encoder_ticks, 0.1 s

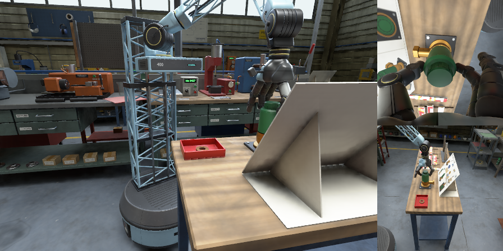R joints -38 57 -46 98 53 49 172, 751 76 141, 0 0 -100, -91 41 0, 67, tips 0 -46 172, 30 96 176, 0 44 174, -30 94 176. Torso joints 672. Camera 1103 -518 287, -78 55 -29, 57 82 0
1619,2695,1527,3163,2649,2606,4005,67,0,-46,172,30,96,176,0,44,174,-30,94,176,672

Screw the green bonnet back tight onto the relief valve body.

1630,2688,1545,3165,2634,2593,3932,67,0,-46,175,30,96,176,0,44,177,-30,94,176,672
